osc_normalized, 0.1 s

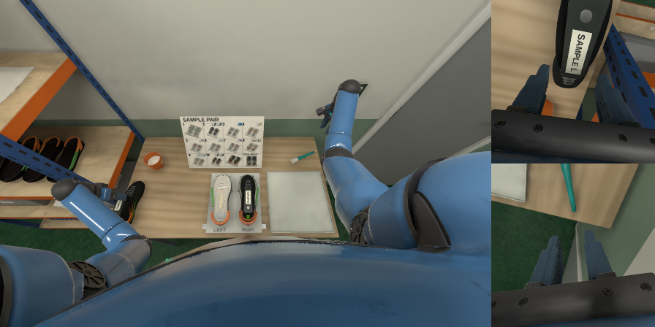R 597 -509 231, 0 0 -100, 97 25 0, 30. L 454 524 132, 21 -4 -98, 18 98 0, 60. Base. Head -10 60. Camera 96 -13 892, 49 -9 -87, -18 -98 0

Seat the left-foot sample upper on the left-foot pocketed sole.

[0.000, 0.000, 0.000, 0.000, 0.000, 0.000, 0.35, 0.003, -0.002, -0.053, 0.008, 0.005, 0.007, -0.27, 0.000, 0.000, 0.000, 0.000, 0.000]
